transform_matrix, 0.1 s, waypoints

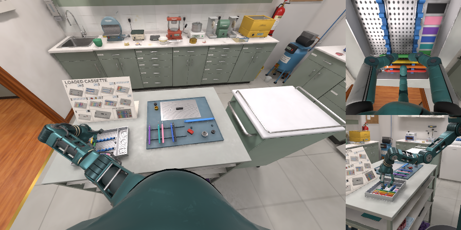R 384 490 57, -2 9 -100, -96 28 5, 28, tips 0 -23 153, 19 11 152, -19 11 153. Base. Camera 106 3 693, 63 2 -78, 3 -100 0
matrix: -0.278 -0.960 -0.021 0.384 -0.957 0.275 0.091 0.490 -0.081 0.046 -0.996 0.057; gripper: 0.028; thumb: 0.000 -0.023 0.153; index: 0.019 0.011 0.152; middle: -0.019 0.011 0.153
base: 0.000 0.000 0.000

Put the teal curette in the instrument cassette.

matrix: -0.278 -0.960 -0.022 0.384 -0.958 0.275 0.082 0.490 -0.073 0.043 -0.996 0.057; gripper: 0.025; thumb: 0.000 -0.020 0.153; index: 0.017 0.010 0.153; middle: -0.016 0.009 0.153
